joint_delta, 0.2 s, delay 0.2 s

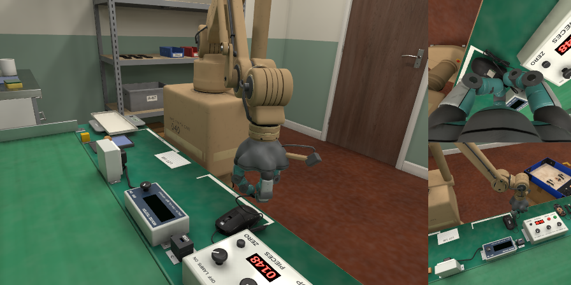R joints -66 54 143 0 87 64, 283 554 116, 3 4 -100, 100 2 3, 7, tips 0 -5 104, 15 9 113, -16 9 113. Torso joints 141. Camera 660 924 431, -53 -76 -37, -83 56 3

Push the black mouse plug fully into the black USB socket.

R507407611365388531493t500500500i490494491m510494491
